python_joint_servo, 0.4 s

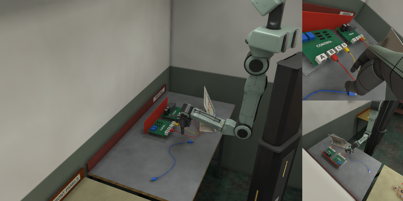R joints -26 -4 108 -36 -93 71, 490 72 91, 2 1 -100, 63 -77 0, 17, tips 19 31 149, 20 82 151, 8 53 89, -13 49 80. Torso joints 765. Base. Camera -627 1315 1221, 67 -57 -48, -66 -75 -1
arm.servo_j([-0.456, -0.069, 1.893, -0.627, -1.625, 1.248])
arm.gripper.move(0.017)
arm.move_thumb(0.019, 0.031, 0.149)
arm.move_index(0.020, 0.082, 0.151)
arm.move_middle(0.008, 0.053, 0.089)
arm.move_ring(-0.013, 0.049, 0.080)
torso.move(0.765)
base.move(0.000, 0.000, 0.000)

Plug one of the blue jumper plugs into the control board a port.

arm.servo_j([-0.520, -0.085, 1.870, -0.684, -1.700, 1.042])
arm.move_index(0.020, 0.082, 0.150)
arm.move_middle(0.008, 0.052, 0.089)
arm.move_ring(-0.013, 0.049, 0.079)
